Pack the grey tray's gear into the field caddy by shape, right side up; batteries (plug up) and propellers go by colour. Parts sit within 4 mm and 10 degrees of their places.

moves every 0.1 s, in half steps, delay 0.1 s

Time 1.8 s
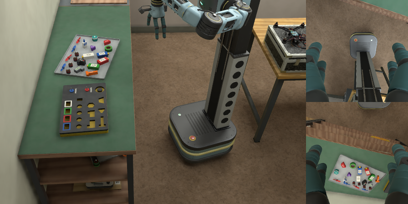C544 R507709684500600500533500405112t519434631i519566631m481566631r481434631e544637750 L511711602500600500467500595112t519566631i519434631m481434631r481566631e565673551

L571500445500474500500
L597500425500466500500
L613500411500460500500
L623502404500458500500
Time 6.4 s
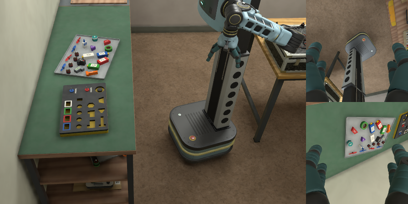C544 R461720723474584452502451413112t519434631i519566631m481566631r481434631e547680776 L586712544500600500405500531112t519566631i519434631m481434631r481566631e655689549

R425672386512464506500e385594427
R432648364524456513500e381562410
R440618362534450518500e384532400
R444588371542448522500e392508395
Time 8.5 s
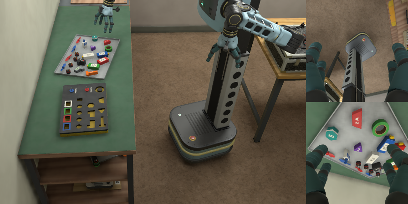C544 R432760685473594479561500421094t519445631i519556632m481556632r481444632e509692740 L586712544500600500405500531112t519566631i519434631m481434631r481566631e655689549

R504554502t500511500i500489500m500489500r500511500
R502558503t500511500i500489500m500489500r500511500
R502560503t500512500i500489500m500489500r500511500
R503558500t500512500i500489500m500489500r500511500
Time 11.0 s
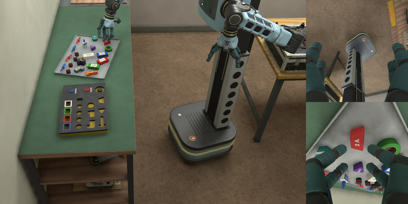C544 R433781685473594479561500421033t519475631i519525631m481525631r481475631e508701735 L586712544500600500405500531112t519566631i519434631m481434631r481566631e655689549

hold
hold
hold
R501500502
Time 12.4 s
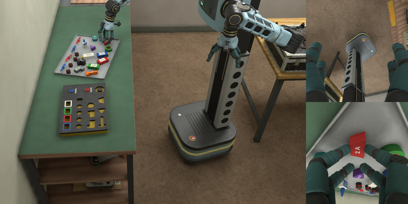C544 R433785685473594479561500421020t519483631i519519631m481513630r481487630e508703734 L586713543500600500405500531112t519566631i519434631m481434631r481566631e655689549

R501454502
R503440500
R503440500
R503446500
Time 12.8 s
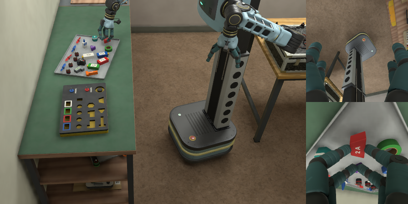C544 R433780685473594479561500421019t519484631i519519631m481507627r481493627e508701736 L586712544500600500405500531112t519566631i519434631m481434631r481566631e655689549

R501464502
hold
hold
hold
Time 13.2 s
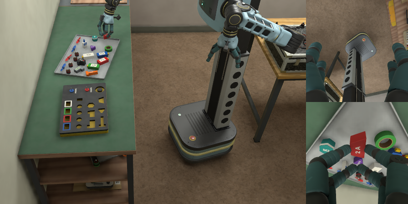C544 R433773685473594479561500421019t519484631i519519631m481507627r481493627e508698738 L586712544500600500405500531112t519566631i519434631m481434631r481566631e655689549

hold
hold
B504503501
B511508503
R502500499 B520515506
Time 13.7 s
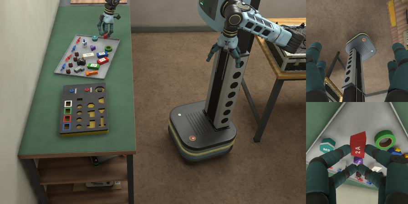C544 R433773685473594479561500421019t519484631i519519631m481507627r481493627e508698738 L586712543500600500405500531112t519566631i519434631m481434631r481566631e655689549

B527521508
B535527510
B541532512
B547536514
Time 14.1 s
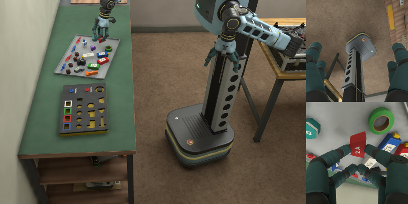C544 R425773671473594478563500422019t519484631i519519631m481507627r481493627e499698725 L581712533500600500404500529112t519566631i519434631m481434631r481566631e650689539

B551540515
B554542516
B556544517
B558545517
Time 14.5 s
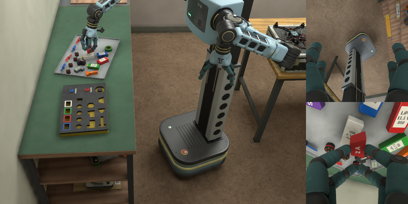C544 R413773646474594477565500424019t519484631i519519631m481507627r481493627e483698698 L574712513500600500403500526112t519566631i519434631m481434631r481566631e641689519

B558545517
B557544517
B554542516
B550539515
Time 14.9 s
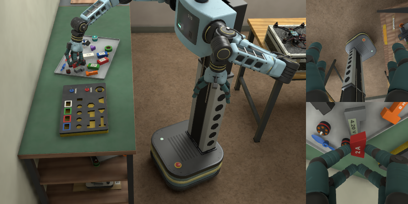C544 R396773607476594476569500428019t519484631i519519631m481507627r481493627e465698668 L564713483500600500402500520112t519566631i519434631m481434631r481566631e632689496

B545535513
B540531512
B534526510
B526520508
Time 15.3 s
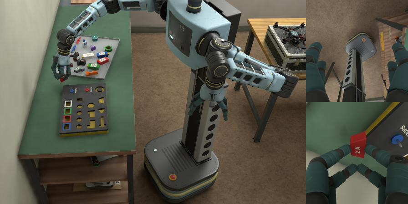C544 R386773578476594476572500431019t519484631i519519631m481507627r481493627e452698642 L558713461500600500401500517112t519566631i519434631m481434631r481566631e626689477

B518514505
B510507503
hold
hold
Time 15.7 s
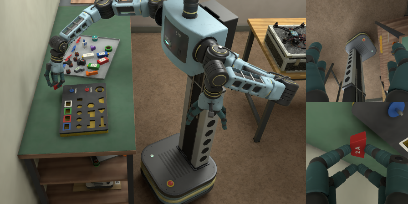C544 R381773565477594475573500432019t519484631i519519631m481507627r481493627e447698631 L555713451500600500401500515112t519566631i519434631m481434631r481566631e623689469

hold
hold
hold
hold
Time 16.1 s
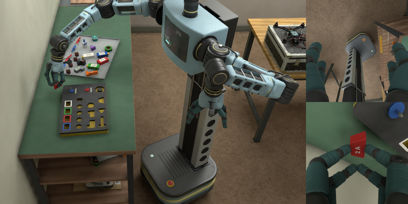C544 R381773567477594475573500432019t519484631i519519631m481507627r481493627e447698631 L556712452500600500401500515112t519566631i519434631m481434631r481566631e623689469

hold
hold
hold
hold
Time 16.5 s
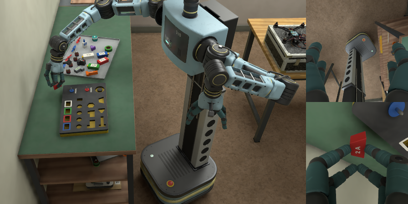C544 R381773566477594475573500432019t519484631i519519631m481507627r481493627e447698631 L556713452500600500401500515112t519566631i519434631m481434631r481566631e623689469

hold
hold
R513484498500496500500
R531472493500488500500
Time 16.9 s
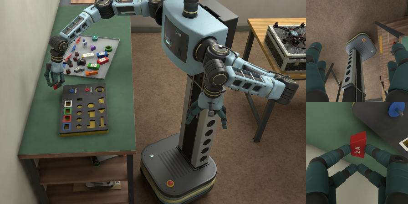C544 R381773566477594475573500432019t519484631i519519631m481507627r481493627e447698630 L556712452500600500401500515112t519566631i519434631m481434631r481566631e623689469

R565470484500474500500
R598476473500460500500
R632486462500446500500
R653492454500438500500
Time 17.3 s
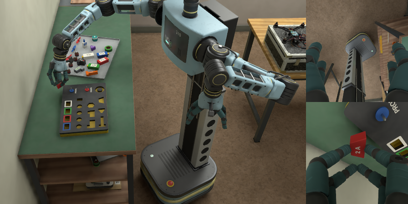C544 R388770564479594473580500440019t519484631i519519631m481507627r481493627e448696635 L556712452500600500401500515112t519566631i519434631m481434631r481566631e623689469

R668496451499432498500
R673500450499430498500
R674500449499428498500
R671504449500428497500e499500498
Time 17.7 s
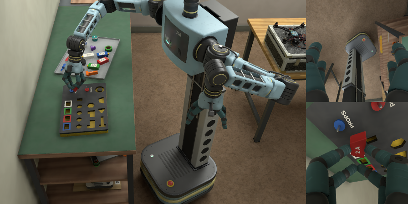C544 R412769557488594468595501468019t519484631i519519631m481507627r481493627e450695641 L556712452500600500401500515112t519566631i519434631m481434631r481566631e623689469

R658514453500434497500e494504485
R636526461500444497500
R600538472499460498500
R563542483499474498500
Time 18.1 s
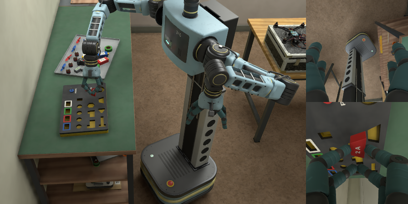C544 R436770550500594466600501502019t519484631i519519631m481507627r481493627e449696640 L556712452500600500401500515112t519566631i519434631m481434631r481566631e623689469

R534536493
R515526497
R506514501
hold
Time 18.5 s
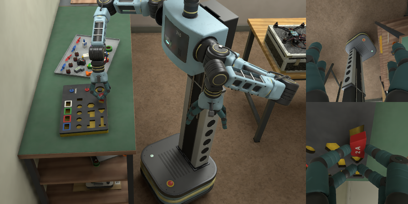C544 R444776547504594466599500513019t519484631i519519631m481507627r481493627e449698638 L556712452500600500401500515112t519566631i519434631m481434631r481566631e623689469

hold
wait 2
R500500503
R496502505498498501500
R495504506
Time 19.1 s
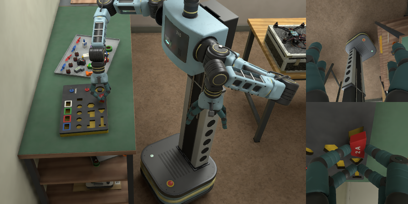C544 R444777547505594466599500514019t519484631i519519631m481507627r481493627e449699638 L556712452500600500401500515112t519566631i519434631m481434631r481566631e623689469

R496508505
R498510504
R500512503
R501512502
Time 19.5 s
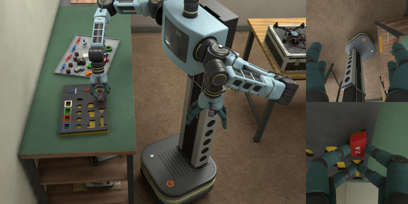C544 R443778548505594465599500515019t519484631i519519631m481507627r481493627e449699638 L556712452500600500401500515112t519566631i519434631m481434631r481566631e623689469

R501512502
R501510502
hold
R502504503
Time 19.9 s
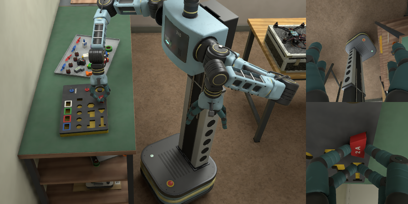C544 R443780548505594466599500514019t519484631i519519631m481507627r481493627e449700637 L556712452500600500401500515112t519566631i519434631m481434631r481566631e623689469

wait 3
R501500502t500507498i500488496m500499500r500501500
R501502502t500502499i500496499
Rt500499500i500501500m500501500r500499500
R501498502t500497500i500503500m500503500r500497500
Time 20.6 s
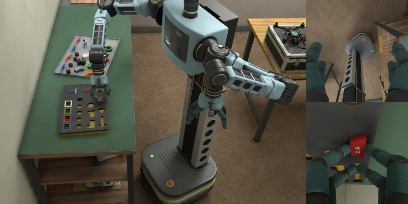C544 R443781548505594465599500514020t519483631i519519631m481507627r481493627e449700637 L556712452500600500401500515112t519566631i519434631m481434631r481566631e623689469

R501482504499498498500t500495500i500505500m500505500r500495500
R496464512499494498500t500488500i500512500m500515503r500485503
R484452543496480498500t500490500i500509500m500516503r500484503
R470454579493464497500t500495500i500504500m500514503r500486503
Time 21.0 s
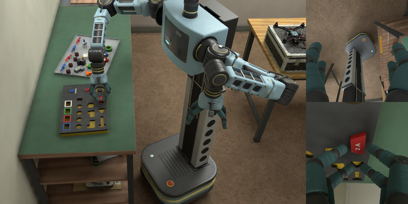C544 R443778548506594465599500516037t519474631i519527631m481516629r481484629e449700638 L556713452500600500401500515112t519566631i519434631m481434631r481566631e623689469

R457466616490446497500m500509502r500491502
R448482642488432496500m500505501r500495501
R442492658487424495500
R441498663488420494500
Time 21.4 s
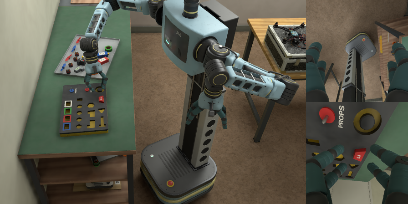C544 R437773565517592464591500541041t519472631i519529631m481527631r481473631e454697650 L556712452500600500401500515112t519566631i519434631m481434631r481566631e623689469

R443498667487418492500m500501500r500499500e525494536
R447498669489418491500e513494518
R453498670490418490500
R457498669492418489500
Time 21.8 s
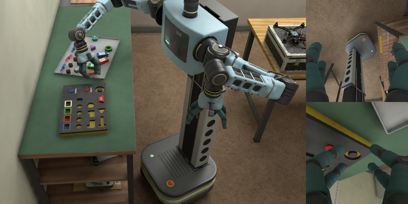C544 R428773590534589469566500575041t519472631i519529631m481528631r481472631e459696657 L556712452500600500401500515112t519566631i519434631m481434631r481566631e623689469

R462500666494420487500
R466504658496424488500
R475516632498436490500
R483528602500450493500
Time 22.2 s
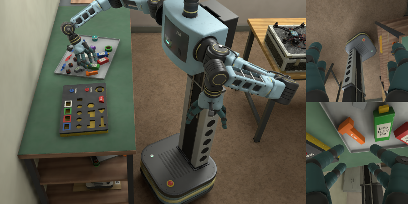C544 R422773614549585483532501595041t519472631i519529631m481528631r481472631e458697656 L556712452500600500401500515112t519566631i519434631m481434631r481566631e623689469

R491532565501468494500
R496532537
R499522516
hold
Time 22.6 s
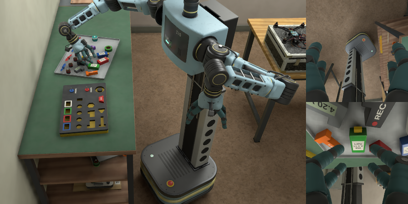C544 R420778625554584491515501599041t519472631i519529631m481528631r481472631e456699652 L555712452500600500401500515112t519566631i519434631m481434631r481566631e623689469

R501504502501498502500
hold
R503500500
hold
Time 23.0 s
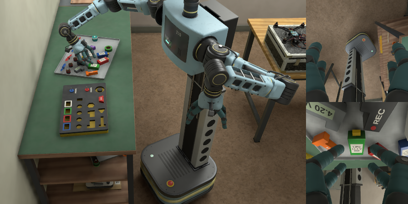C544 R420779625554584492514500599041t519472631i519529631m481528631r481472631e456700651 L556712452500600500401500515112t519566631i519434631m481434631r481566631e623689469

R503502500
R503512500
R503526500
R503532500
R502530499
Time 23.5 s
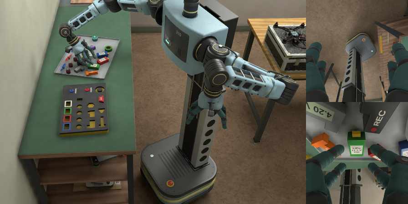C544 R420780625554584492514500599041t519472631i519529631m481528631r481472631e455700651 L556712452500600500401500515112t519566631i519434631m481434631r481566631e623689469

R503520500
hold
hold
hold
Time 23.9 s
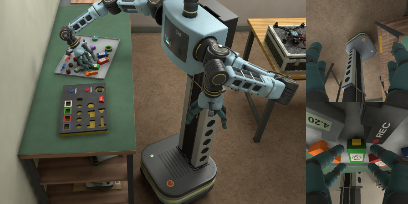C544 R420784625554584492514500599041t519472631i519529631m481528631r481472631e455702649 L555712452500600500401500515112t519566631i519434631m481434631r481566631e623689469

hold
R500502500t500512500i500488500m500488500r500512500
hold
Rt500513500i500487500m500488500r500512500
Rt500503499i500496499m500498499r500502499
